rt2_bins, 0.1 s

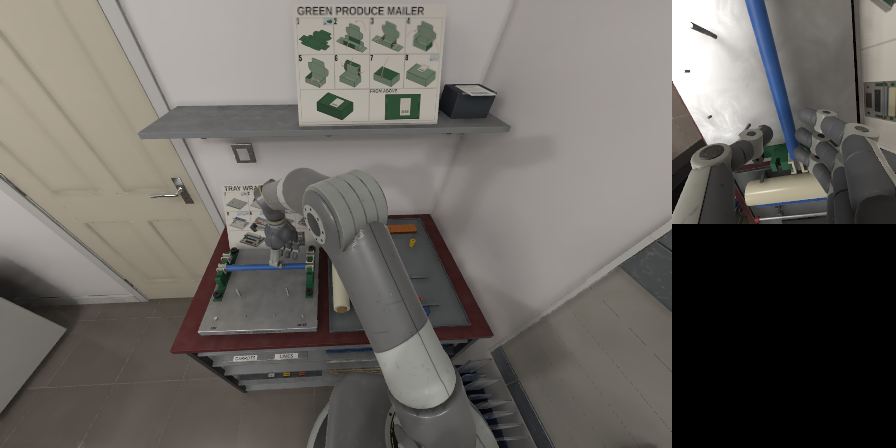R 518 410 138, -6 1 -100, 98 -17 -6, 29, tips 0 -27 176, 30 26 178, 0 26 178, -30 26 178. Base. Camera 22 165 816, 72 7 -69, 10 -99 0

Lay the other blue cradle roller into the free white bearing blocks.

0 130 115 129 130 131 115 203 128 128 128 128 128 128 128 128 128 128 128 128 128 128 128
